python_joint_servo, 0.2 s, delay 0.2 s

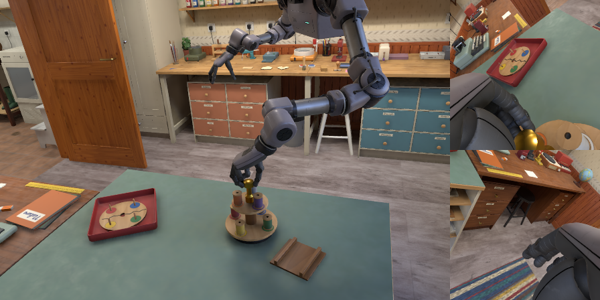R joints -33 53 138 18 -62 43, 350 -360 276, 0 0 -100, 100 0 0, 96, tips 15 -12 123, 26 105 124, 5 106 125, -16 106 122, -40 102 103. L joints 1 46 91 64 -59 -33, 467 487 184, 0 1 -100, -88 47 1, 24, tips 15 -26 124, 22 -66 125, 5 -65 125, -12 -42 56, -28 -39 51. Torso joints 631. Base. Camera 691 1377 763, -16 -88 -45, -97 22 -9
right.servo_j([-0.581, 0.926, 2.417, 0.311, -1.078, 0.746])
right.gripper.move(0.096)
right.move_thumb(0.015, -0.012, 0.123)
right.move_index(0.026, 0.105, 0.124)
right.move_middle(0.005, 0.106, 0.125)
right.move_ring(-0.016, 0.106, 0.122)
right.move_little(-0.040, 0.102, 0.103)
left.servo_j([0.011, 0.801, 1.584, 1.125, -1.032, -0.573])
left.gripper.move(0.024)
left.move_thumb(0.015, -0.026, 0.124)
left.move_index(0.022, -0.066, 0.125)
left.move_middle(0.005, -0.065, 0.125)
left.move_ring(-0.012, -0.042, 0.056)
left.move_little(-0.028, -0.039, 0.051)
torso.move(0.631)
base.move(0.000, 0.000, 0.000)

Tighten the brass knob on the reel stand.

right.servo_j([-0.576, 0.918, 2.418, 0.312, -1.085, 0.738])
left.servo_j([0.426, 0.687, 1.111, 1.259, -1.645, -1.567])
left.gripper.move(0.010)
left.move_thumb(0.016, -0.045, 0.118)
left.move_index(0.021, -0.057, 0.123)
left.move_middle(0.005, -0.056, 0.122)
left.move_ring(-0.011, -0.041, 0.057)
left.move_little(-0.027, -0.040, 0.051)
